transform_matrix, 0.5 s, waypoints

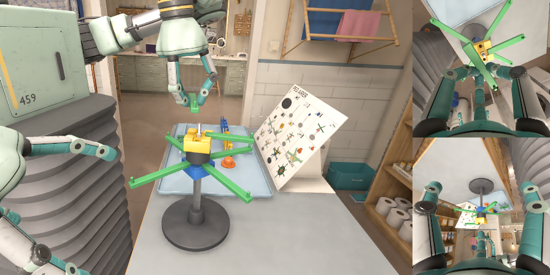R 349 -234 268, 18 55 -82, -70 65 29, 142, tips 0 -82 147, 71 41 146, -71 41 146. L 420 36 336, 16 6 -99, 93 33 17, 9, tips 0 18 145, 6 -8 141, -5 -8 141. Base. Camera 552 -399 471, -19 88 -43, 97 24 5
right matrix: -0.690 -0.702 0.176 0.349 -0.522 0.650 0.552 -0.234 -0.502 0.289 -0.815 0.268; gripper: 0.142; thumb: 0.000 -0.082 0.147; index: 0.071 0.041 0.146; middle: -0.071 0.041 0.146
left matrix: -0.339 0.928 0.157 0.420 0.941 0.333 0.059 0.036 0.003 0.168 -0.986 0.336; gripper: 0.009; thumb: 0.000 0.018 0.145; index: 0.006 -0.008 0.141; middle: -0.005 -0.008 0.141
base: 0.000 0.000 0.000

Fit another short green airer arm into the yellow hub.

right matrix: -0.689 -0.703 0.175 0.350 -0.522 0.650 0.552 -0.234 -0.502 0.289 -0.815 0.268; thumb: 0.000 -0.083 0.147
left matrix: -0.099 0.979 0.179 0.440 0.995 0.097 0.021 -0.025 0.003 0.180 -0.984 0.292; gripper: 0.007; thumb: 0.000 -0.006 0.131; index: -0.012 0.007 0.126; middle: 0.012 0.007 0.126
